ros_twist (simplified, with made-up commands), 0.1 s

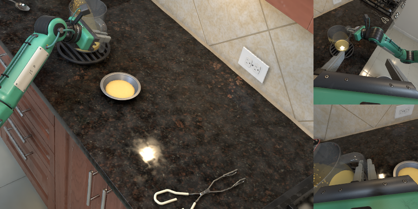R 791 -81 119, 90 -1 -44, -2 -100 -3, 10. L 576 130 317, 29 -74 -61, -90 -42 9, 110. Camera 93 -1051 1012, 51 50 -69, 79 -60 15

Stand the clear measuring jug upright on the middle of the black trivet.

right_twist: {linear: {x: -0.003, y: 0.006, z: -0.003}, angular: {x: 0.00, y: 0.00, z: 0.00}}
right_gripper: {position: 0.000}
left_twist: {linear: {x: 0.000, y: -0.003, z: 0.000}, angular: {x: 0.00, y: 0.00, z: 0.00}}
left_gripper: {position: 0.110}
